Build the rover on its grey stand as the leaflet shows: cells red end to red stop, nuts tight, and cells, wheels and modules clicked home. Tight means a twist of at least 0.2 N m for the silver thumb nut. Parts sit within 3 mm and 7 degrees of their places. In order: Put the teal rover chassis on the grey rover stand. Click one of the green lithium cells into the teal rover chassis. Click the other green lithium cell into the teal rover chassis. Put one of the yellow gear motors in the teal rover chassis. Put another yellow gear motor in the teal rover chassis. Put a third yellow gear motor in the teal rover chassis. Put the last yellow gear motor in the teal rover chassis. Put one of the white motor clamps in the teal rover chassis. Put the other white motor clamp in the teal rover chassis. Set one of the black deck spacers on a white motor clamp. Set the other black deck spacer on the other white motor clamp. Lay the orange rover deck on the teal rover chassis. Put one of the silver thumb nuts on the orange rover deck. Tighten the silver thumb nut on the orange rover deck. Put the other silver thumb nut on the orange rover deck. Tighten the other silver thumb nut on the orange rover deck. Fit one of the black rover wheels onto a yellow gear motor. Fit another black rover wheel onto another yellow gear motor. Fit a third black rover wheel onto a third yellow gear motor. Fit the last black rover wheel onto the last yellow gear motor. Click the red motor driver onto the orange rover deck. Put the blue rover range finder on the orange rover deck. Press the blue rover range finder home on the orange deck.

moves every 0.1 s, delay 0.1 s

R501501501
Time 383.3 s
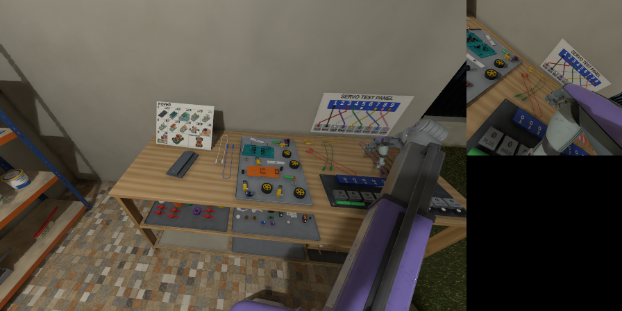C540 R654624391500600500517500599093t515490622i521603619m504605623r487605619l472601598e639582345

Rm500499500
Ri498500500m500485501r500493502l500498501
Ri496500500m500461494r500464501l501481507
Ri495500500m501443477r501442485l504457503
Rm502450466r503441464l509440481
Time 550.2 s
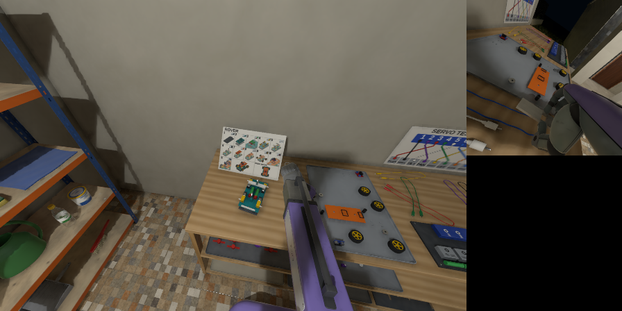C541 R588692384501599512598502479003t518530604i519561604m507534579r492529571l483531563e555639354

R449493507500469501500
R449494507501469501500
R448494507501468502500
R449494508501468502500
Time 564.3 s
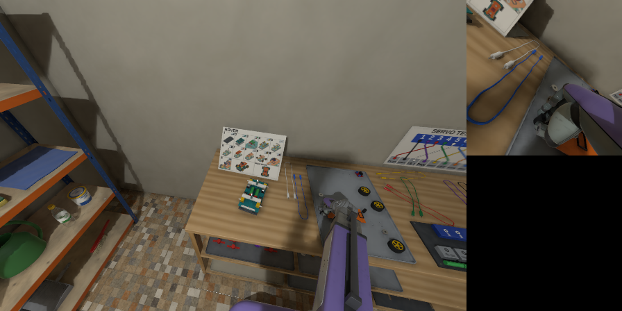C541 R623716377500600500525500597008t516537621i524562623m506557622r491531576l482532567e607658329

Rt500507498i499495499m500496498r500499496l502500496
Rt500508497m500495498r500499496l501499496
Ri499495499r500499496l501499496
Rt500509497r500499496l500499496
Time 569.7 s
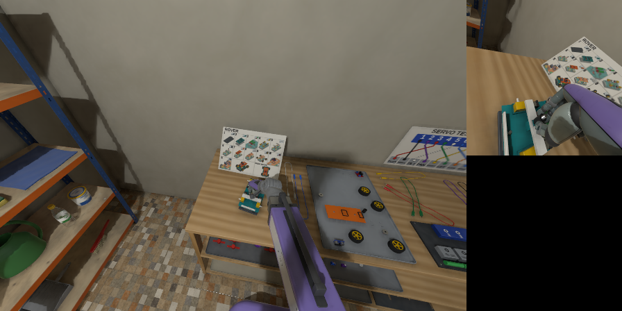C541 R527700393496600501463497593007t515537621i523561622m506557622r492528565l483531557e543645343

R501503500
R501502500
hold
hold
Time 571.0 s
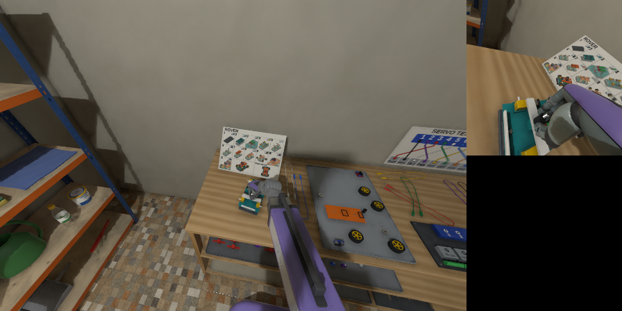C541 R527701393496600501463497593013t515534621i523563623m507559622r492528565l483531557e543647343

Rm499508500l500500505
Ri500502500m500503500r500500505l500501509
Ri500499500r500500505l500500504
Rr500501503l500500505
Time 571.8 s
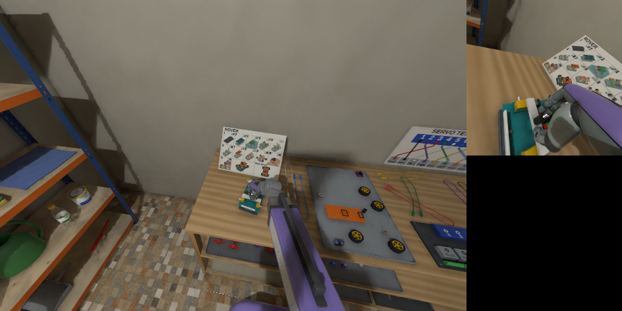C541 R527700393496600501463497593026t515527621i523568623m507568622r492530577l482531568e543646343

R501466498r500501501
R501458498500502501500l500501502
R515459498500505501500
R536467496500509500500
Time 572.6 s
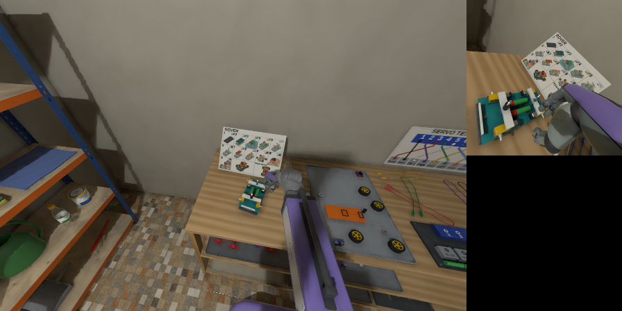C541 R553681390496600502481497598030t515525621i524570623m507570622r492531578l482532570e560630338

R571508494499511499500
R571509494500511499500
R570509494500510499500
R570509494499510498500
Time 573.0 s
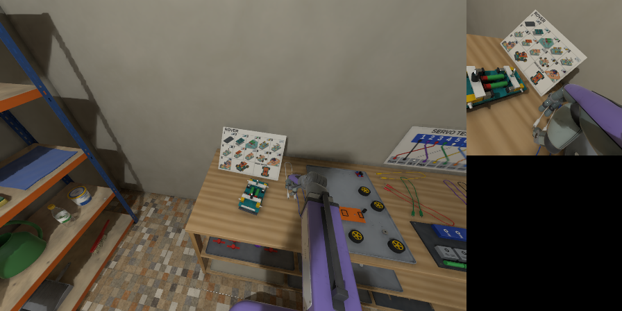C541 R581684388497600502495498600030t515525621i524570623m507570622r492531578l482532570e579633336

R570509494499511498500
R572510494500511499500
R571510494500510499500
R570510494499510499500
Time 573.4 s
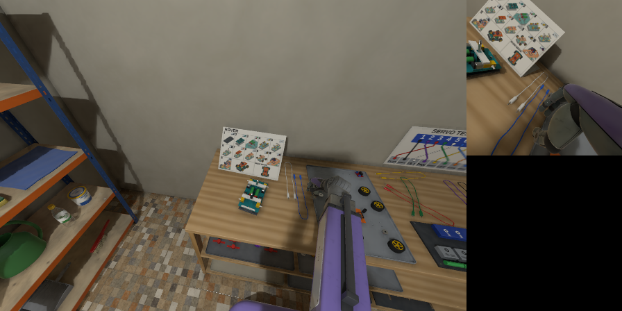C541 R609688386497600502510498600030t515525621i524570623m507570622r492531578l482532570e599636335

R569509494499511498500
R570509494499511498500
R571509494500511499500
R571509495500510499500
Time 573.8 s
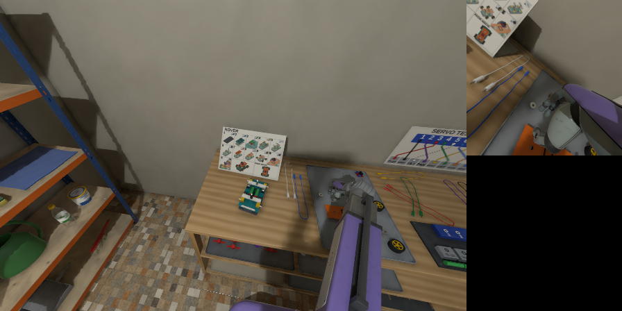C541 R637692383498600501524499597030t515525621i524570623m507570622r492531578l482532570e619639335

R570510495500510499500
R569512494499511499500
R566514494499511499500
R564517495499510498500
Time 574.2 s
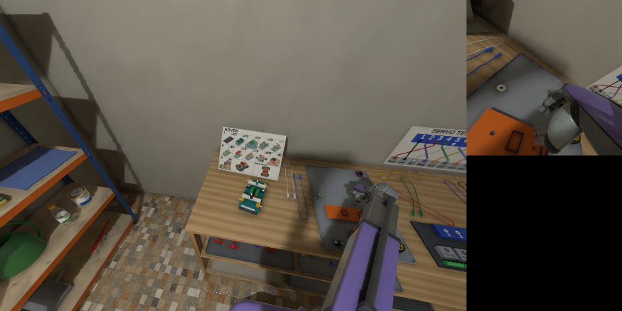C541 R665696381498600501538500593030t515525621i524570623m507570622r492531578l482532570e641643336

R554519496500509498500
R542521496500508499500
R526521497500506499500
R512520499500504499500
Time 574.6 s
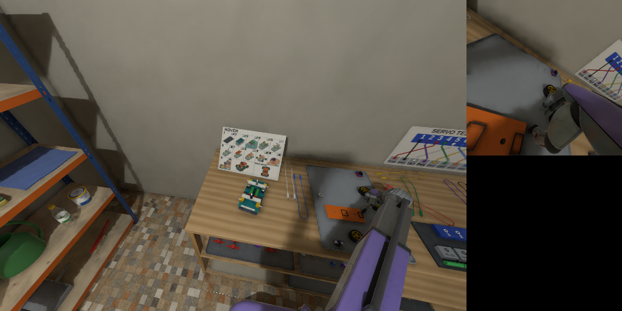C541 R682704380499600500548500588030t515525621i524570623m507570622r492531578l482532570e654650337

R503513500
hold
hold
hold
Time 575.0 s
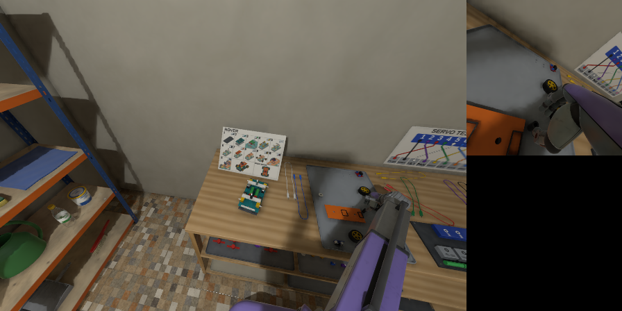C541 R683708380500600500549500587030t515525621i524570623m507570622r492531578l482532570e654653337

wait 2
R500501499
R499508497
R499515495
R499518496
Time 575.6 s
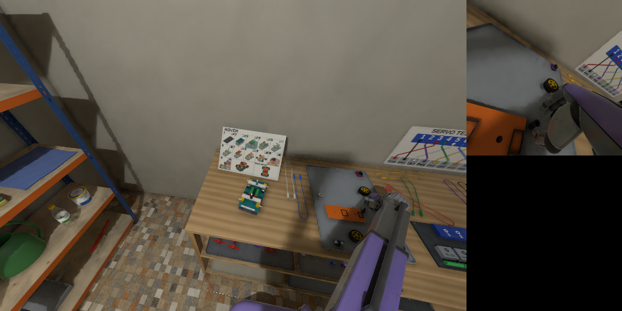C541 R683711379500600500549500587030t515525621i524570623m507570622r492531578l482532570e654656337

R500516499
R499510500
R499503500
hold
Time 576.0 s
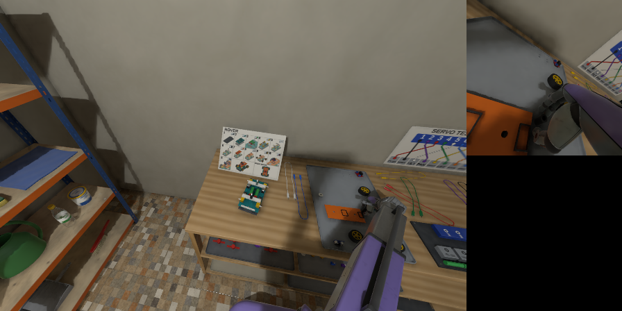C541 R683716379500600500549500587030t515525621i524570623m507570622r492531578l482532570e654660336

Rt500501500i500501500m500499500
Rt500504500i500498500m500496500
hold
Rt500504500m500496500
Rt500503500i500497500m500496500
Rt500503500m500496500
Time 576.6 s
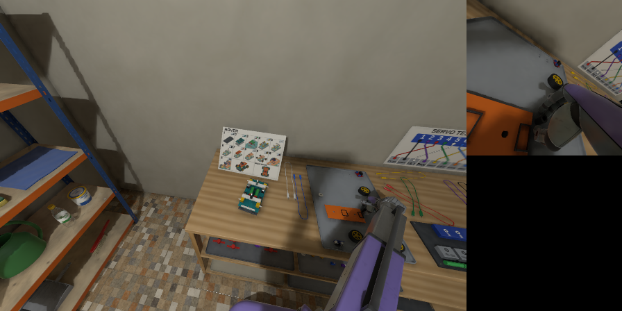C541 R683716379500600500549500587022t515530621i524568623m507565622r492531578l482532570e654660336

Rt500503500i500497500m500496500
Rt500503500i500497500m500496500
Rt500503500m500496500
Rt500503500i500497500m500496500
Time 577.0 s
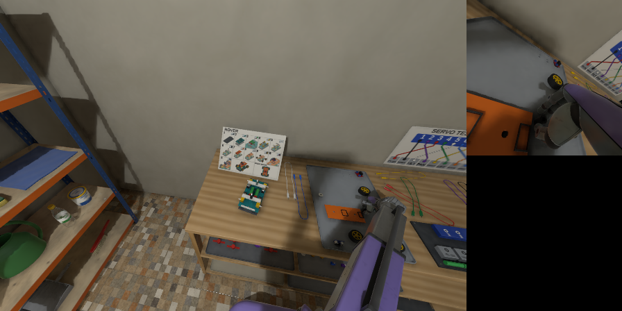C541 R683716379500600500549500587014t515533622i524564623m507560623r492531578l482532570e654660336

Rt500499500i500497500m500501500
Ri500497500
Ri500497500
Ri500496499
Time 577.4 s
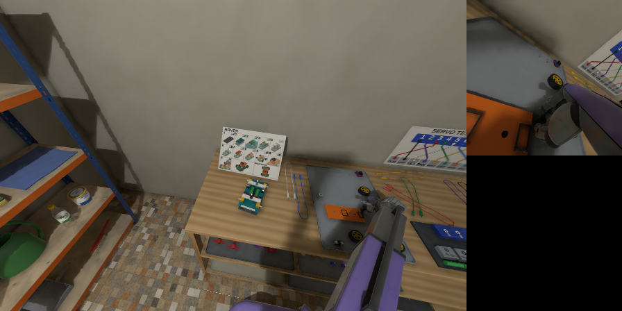C541 R683716379500600500549500587013t515532622i524561623m507561623r492531578l482532570e654660336

Rt501506499i499498500m499497499r500500499l501500500
Rt500501500i500499500m500499500r499500500l500501501
Ri500503500
Rt500505499i499498500m500498499r500500498l500500499
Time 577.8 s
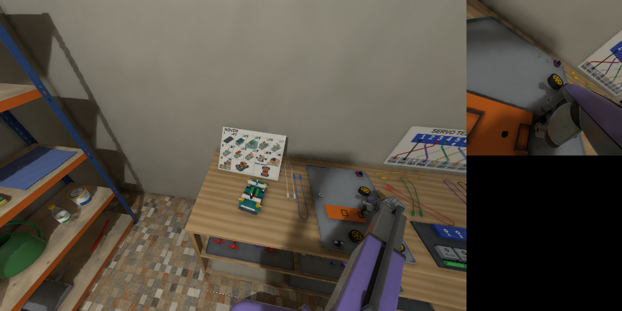C541 R683716379500600500549500587011t515533622i524559622m506560623r491531578l482532570e654660336

Rt501512496i499496499m499495498r500499496l501499496
Rm499494498l502499496
Rm500494498r500499496l502500496
Rt501511496i499494498m500493497r500499496l502500496
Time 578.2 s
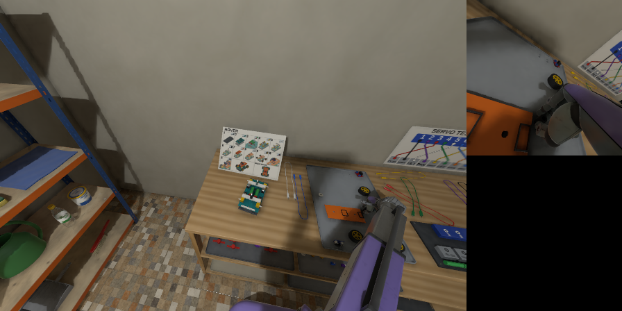C541 R683716379500600500549500587008t515536621i524560622m506559623r491531575l482531567e654660336

Ri499493498r500499496l501500496
Rr500499496l501499496
Rt501512496r500499496l501499496
Rr500499496l501500496
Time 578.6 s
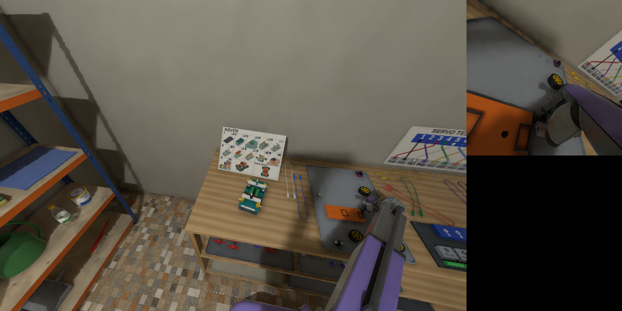C541 R683716379500600500549500587008t515536621i524559622m506559622r491529571l483531561e654660336

R494494501m500493497r500499496
R484485503500498500500t501513495r500500496l500500498
R467479507500496500500r500500496l500500499
R449479512500494500500
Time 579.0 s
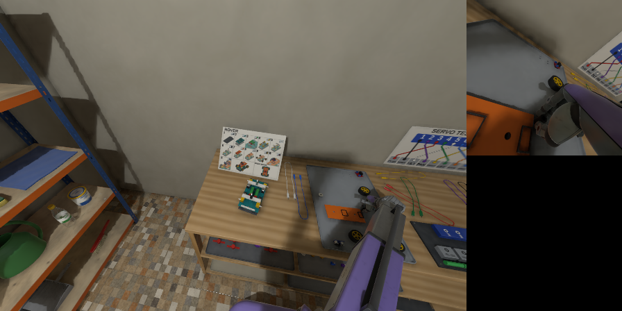C541 R679712380500600500548500588008t515536621i524559622m507559622r492529567l484531557e649656337

R436482516500492500500
R434483517501492500500r500500497
R434483517501492500500
R433483517501492500500
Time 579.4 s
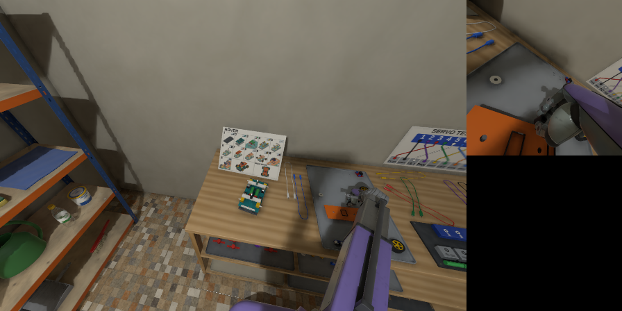C541 R654705386500600501539499592008t515536621i524559622m507559622r492528565l483531556e628650341

R432484517501492501500
R433484516501492501500
R433483517501491501500
R434483517501491501500
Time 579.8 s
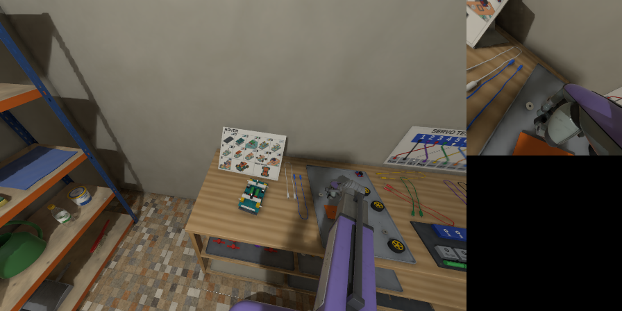C541 R627699393501600502528498596008t515536621i524559622m507559622r492528565l483531556e607644344

R433484517501492501500
R433484516501492501500
R434483517501492501500
R433483517501492500500
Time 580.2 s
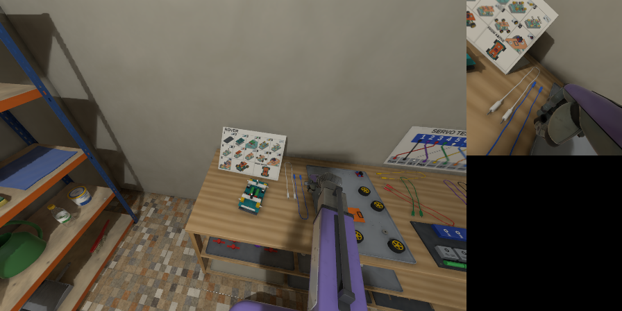C541 R600692400500600503517497599008t515536621i524559622m507559622r492528565l483531556e587639348

R434484517501492500500
R433483517501491501500
R433484517501491501500
R434485516501492501500
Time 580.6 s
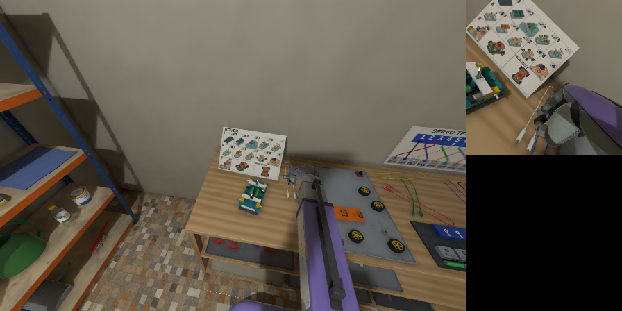C541 R573686408500600504505496600008t515536621i524559622m507559622r492528565l483531556e568634354

R435487517501492501500
R437490516501492501500
R445497514501492501500
R455504511501493501500
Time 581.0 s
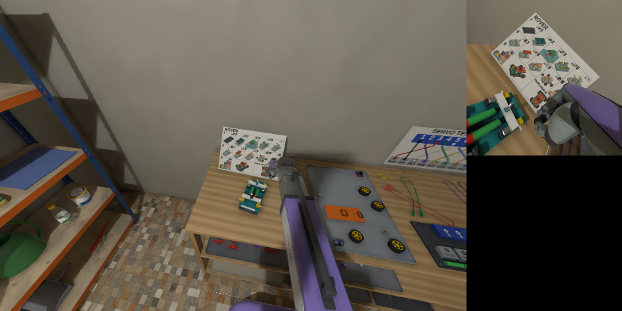C541 R547681414500600504494496600008t515536621i524559622m507559622r492528565l483531556e550631360

R470511508501495501500
R485514504500497501500
R496512500500498501500
hold
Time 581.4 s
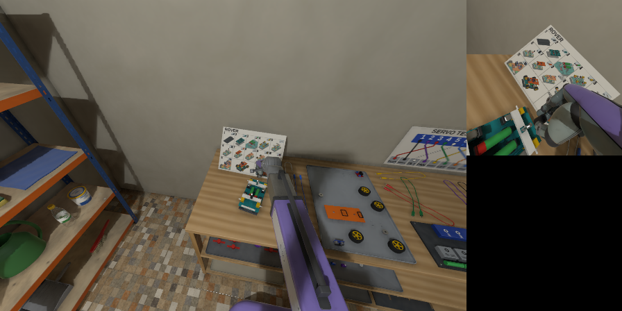C541 R537686417499600505488495599008t515536621i524559622m507559622r492528565l483531556e544635363

hold
hold
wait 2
R501501500
R502503500499500500500
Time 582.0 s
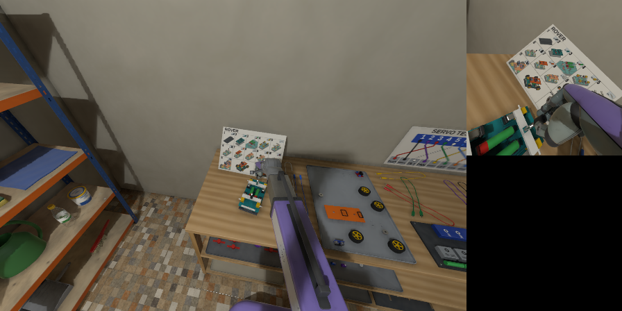C541 R536687417499600505488495599008t515536621i524559622m507559622r492528565l483531556e545636362

R502504500499500499500
R502504500
R501504500
R501503499
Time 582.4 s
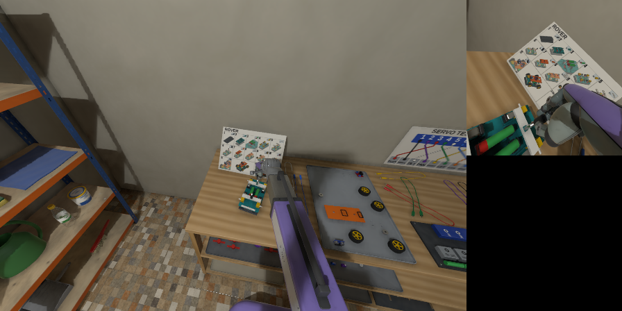C541 R537689417500600504488496599008t515536621i524559622m507559622r492528565l483531556e545637363

R500503499
R500503499
R501504499
R501504499
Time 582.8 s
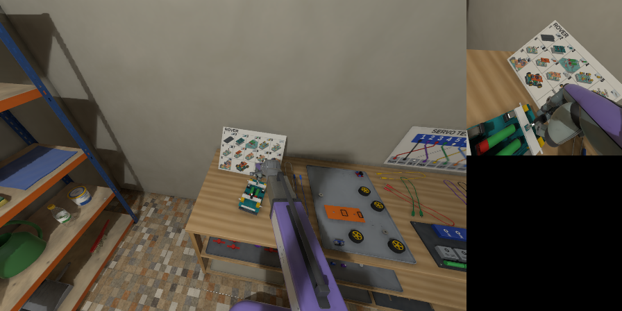C541 R537691418500600504488496599008t515536621i524559622m507559622r492528565l483531556e545639363

R501505499
R501505499
R501505499
R501505499
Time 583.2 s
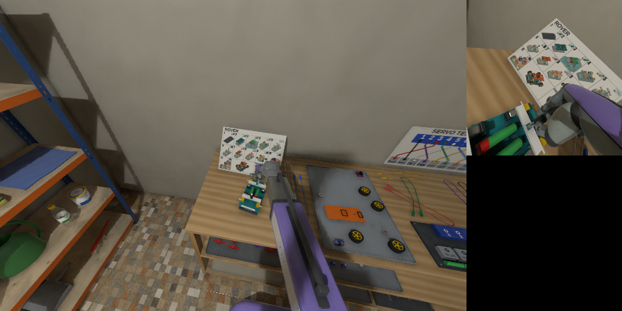C541 R537693417500600504488496599008t515536621i524559622m507559622r492528565l483531556e545641363

R500505499
R500505499
R501505499
R501505499
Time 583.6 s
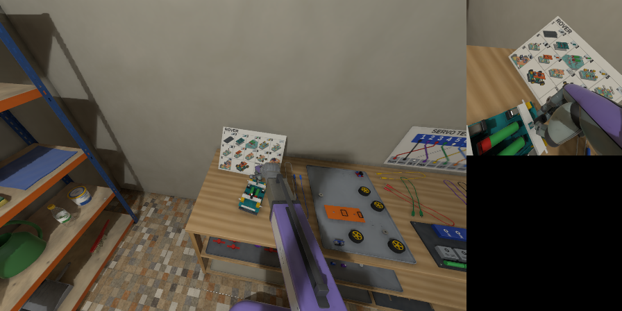C541 R537695417500600504488496599008t515536621i524559622m507559622r492528565l483531556e545643363

R501505499
R500505499
R501505499
R501505499
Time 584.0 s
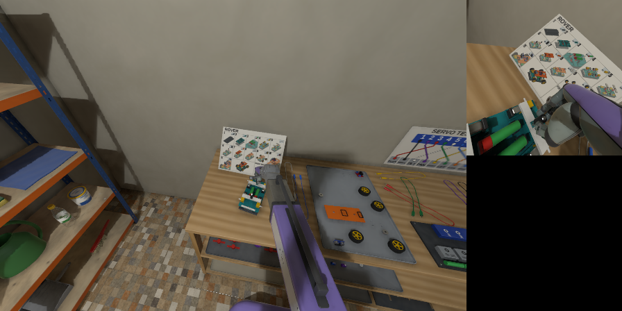C541 R537698417500600504488496599008t515536621i524559622m507559622r492528565l483531556e545645363

R501505499
R500505499
R500504500
R501503500
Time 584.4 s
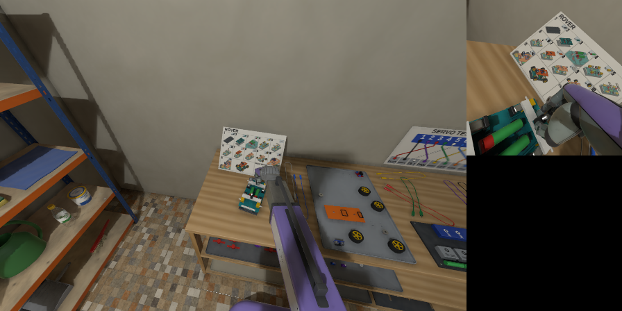C541 R537700417500600504488496599008t515536621i524559622m507559622r492528565l483531556e544647364

hold
R501500499
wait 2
Rt500509497i499495499m499495498r500500499
Rt500503499i500499499m500499499l500500501
Rt500499500i500501500m500501500r499500500l500500499
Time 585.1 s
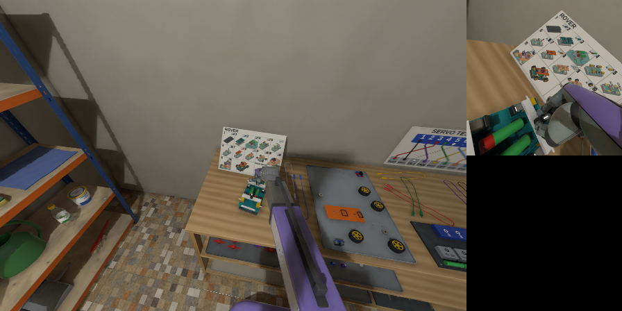C541 R537701418500600504488496599008t515536621i524559622m506559622r492528565l483531556e545647364

Rr500500499l501500500
Rt500499500i500501500m500501500r500500499l501500500
Rt500499500i500502500r501500500l500500501
Rt500497500i501506500m500503500
Rt500493500i500507500m500507500r500500503l500499504
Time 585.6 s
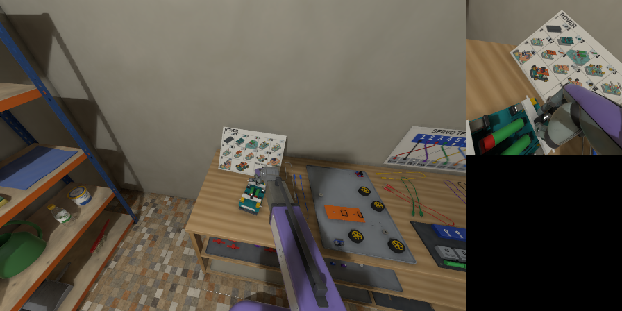C541 R537701418500600504488496599014t515533621i525563623m507562622r492528565l483531556e545647364

Rr499501506l500500508
Rr499500506l499501510
Ri499500500r499502508
Ri499500500l500501504
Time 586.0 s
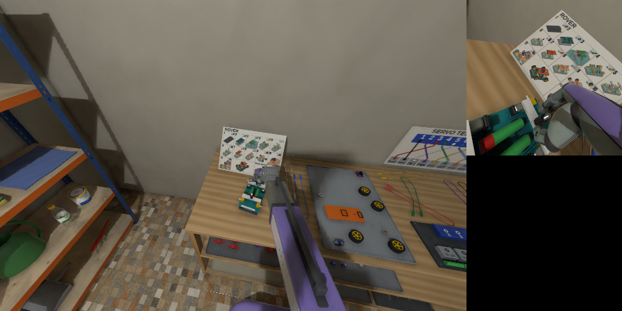C541 R537701418500600504488496599025t515527621i524568623m507568622r492529573l482531565e545647364

Rr500502504l500501502
Rl500501502
R501496499l500501504
R501485498r500500501
R503475497t500496500i500504500m500504500l500500502
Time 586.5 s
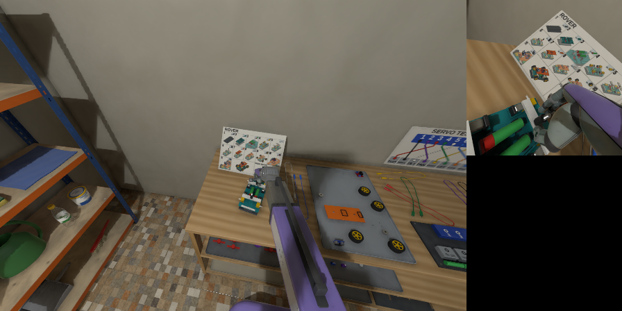C541 R537700417500600504488496599026t515527621i523568623m507568622r492531577l482532569e545646363

R513472494500501500500t500493500i500507500m500507500
R527478490499502500500t500490500i500510500m500510500
R546488484499503500500t500489500i500511500m500510500
R559499479499504500500t500489500i500511500m500511500
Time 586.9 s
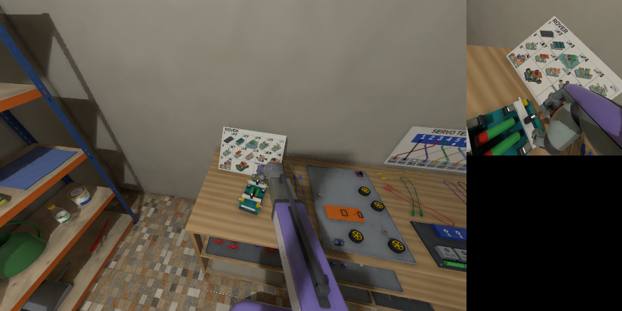C541 R544691415500600503489497599043t515519621i524576623m507577623r492531578l482532570e552639360

R566504477500505500500t500489500i500510500m500511500
R567505477500505500500t500489501i500509500m500511501
R566505478499505500500t500489500i500510499m500511500
R567505477499505500500t500489500i500511498m500511500
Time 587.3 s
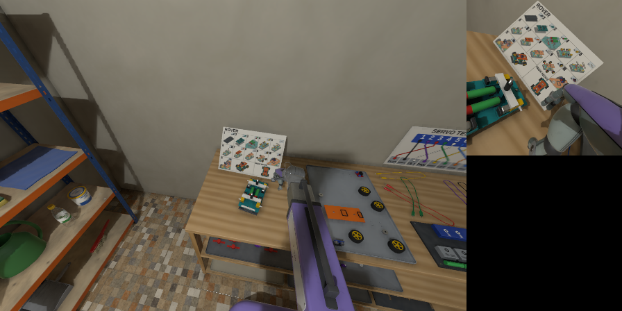C541 R570692406500600503496497600070t515505622i524590623m507591623r492531578l482532570e572640351

R568505477499505499500t500489500i500511497m499511500
R566504477499504499500t500491500m499508500
R566504478499504499500
R566505478499505500500m500502500
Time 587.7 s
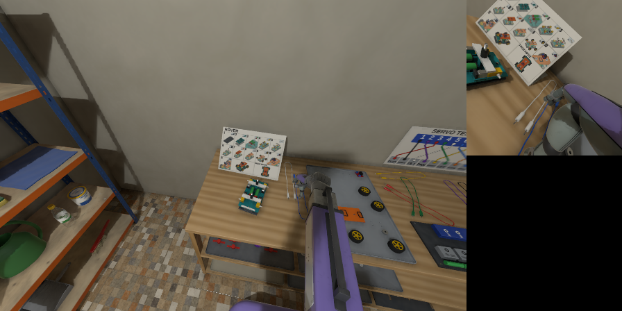C541 R596695397499600502502498600093t515492622i524602620m506603623r492531578l482532570e593642344

R567505477499505500500
R567505477499505499500
R567507477499505499500
R565509478499505499500
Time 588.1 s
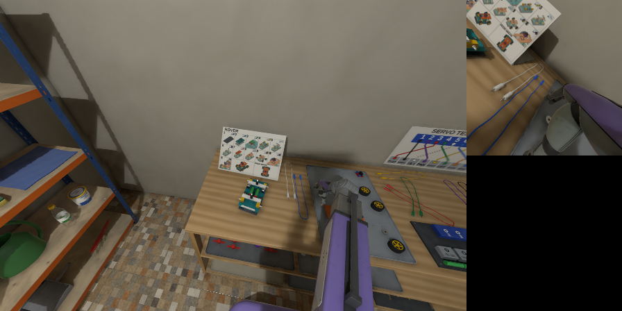C541 R623697388499600501509499600093t515491622i524602620m506604623r492531578l482532570e614644338

R562511479499505499500
R557513481499505499500
R545517484499504500500
R532519488499503500500
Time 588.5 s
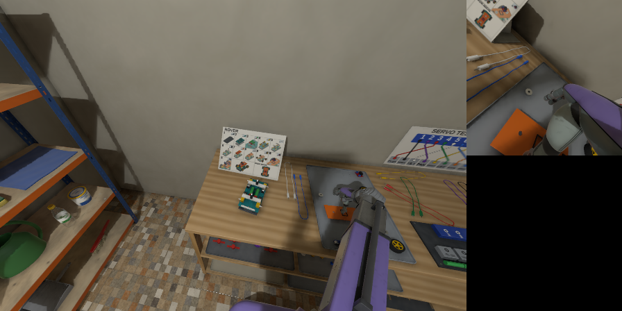C541 R647702380499600500515500599093t515491622i524602620m506604623r492531578l482532570e632648333

R518518494500502499500
R507515498
R501508499
hold
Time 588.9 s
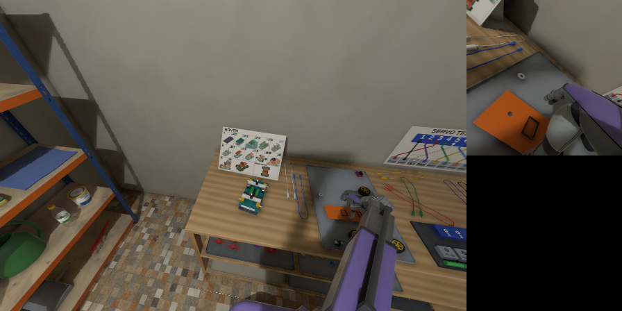C541 R654709377499600500517500599093t515491622i524602620m506604623r492531578l482532570e636654332

hold
hold
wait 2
R499501499
R498508497500498500500
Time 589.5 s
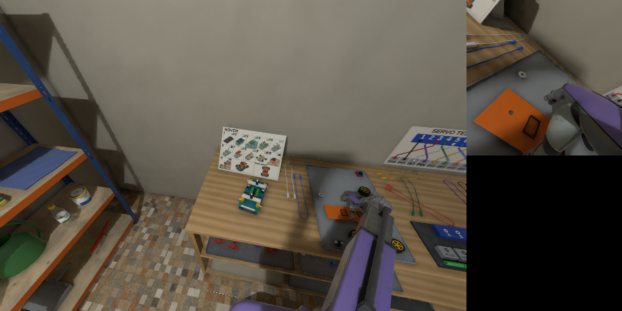C541 R654710377500600500517500599093t515491622i524602620m506604623r492531578l482532570e635654332

R496516495500496500500
R497520496500496500500
R499518498
R500512499
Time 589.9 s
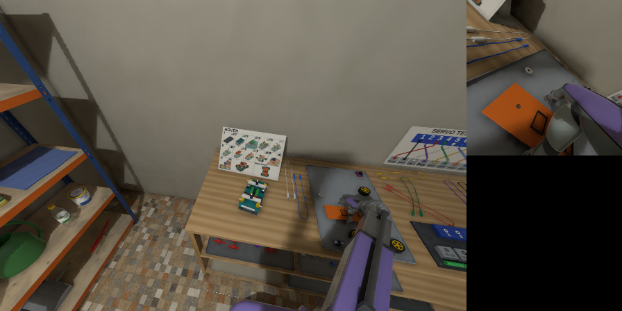C541 R653717376500600500513500599093t515491622i524602620m506604623r492531578l482532570e636660331

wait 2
Rt500502500i500499501m500499500
Rt500506500i500495501m500495500
Rt500509500i500492502m500492500
Rt500510500i500491502m500490500
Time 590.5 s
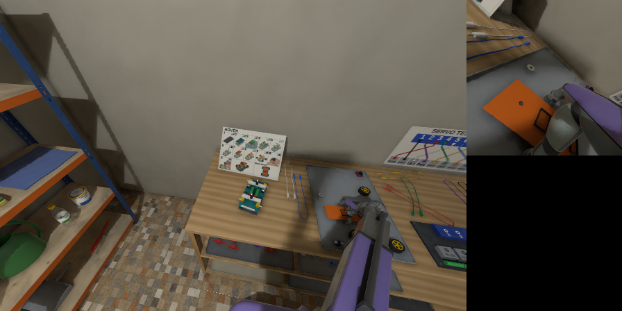C541 R653718376500600500513500599090t515495622i524599621m506601623r492531578l482532570e636661331

Rt500505500m500490500
Rt500499500i500494502m500496500
Rt500504501i500490502m501500500
Rt500512501i500488502m500498500r500499497l501500498
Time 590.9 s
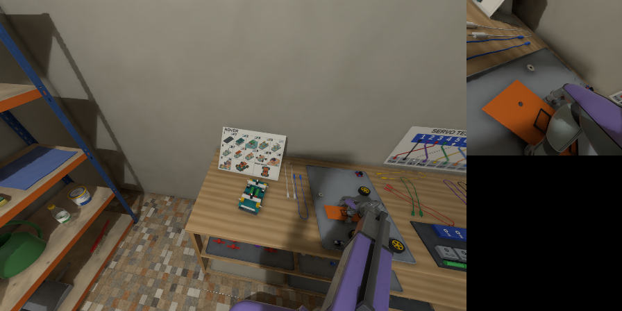C541 R653718376500600500513500599082t515497622i524594622m506594623r492531578l482532570e636661331

Rt501520500i499487501m500494500r500499496l502499496
Rt501521500r500499496
Rr500499496l502499496
Rt502518500i499487501r500499496l501499496
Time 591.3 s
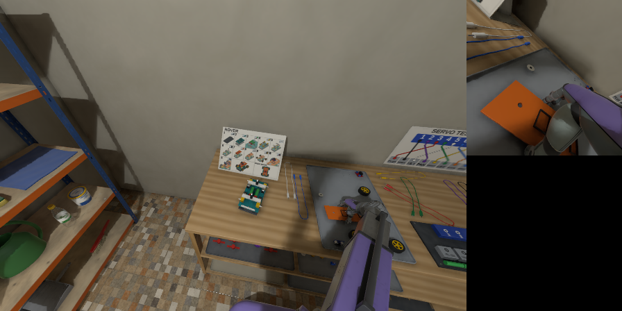C541 R653718376500600500513500599079t514498622i524592622m506593623r492530575l483531566e636661331

Rr500499496l501499496
Rr500499496l501499496
Rr500499496
Rr500499496l500500498
Rr500499496
